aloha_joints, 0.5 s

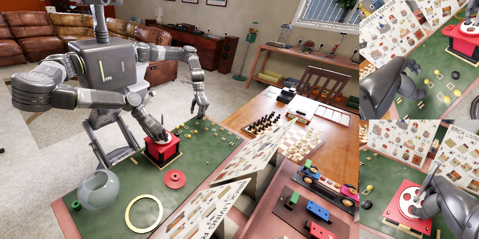R joints 101 30 -115 114 -135 53 -68, 473 -14 132, 0 35 -94, 100 0 0, 23, tips 15 20 124, 15 73 126, 7 43 70, -10 40 60, -22 40 55. L joints 79 71 -87 113 75 -46 32, 460 256 130, -7 -20 -98, -95 31 1, 45, tips 15 -16 124, 24 -76 125, 6 -77 125, -10 -40 66, -21 -39 60. Torso joints 302. Base. Camera 918 -409 680, -53 61 -59, 72 69 7
[1.381, 1.241, -1.510, 1.974, 1.311, -0.804, 0.557, 0.47, 0.015, -0.016, 0.124, 0.024, -0.076, 0.125, 0.006, -0.077, 0.125, -0.010, -0.040, 0.066, -0.021, -0.039, 0.060, 1.765, 0.530, -1.998, 1.993, -2.363, 0.924, -1.186, 0.24, 0.015, 0.020, 0.124, 0.015, 0.073, 0.126, 0.007, 0.043, 0.070, -0.010, 0.040, 0.060, -0.022, 0.040, 0.055, 0.302, 0.000, 0.000, 0.000]

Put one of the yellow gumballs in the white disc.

[1.256, 1.081, -1.567, 1.908, 0.862, -0.823, 0.792, 0.44, 0.015, -0.017, 0.124, 0.024, -0.075, 0.125, 0.006, -0.075, 0.125, -0.011, -0.040, 0.066, -0.021, -0.039, 0.060, 1.857, 0.707, -2.025, 2.095, -2.294, 0.852, -1.281, 0.24, 0.015, 0.020, 0.124, 0.015, 0.073, 0.126, 0.007, 0.044, 0.073, -0.010, 0.041, 0.066, -0.022, 0.040, 0.059, 0.304, 0.000, 0.000, 0.000]
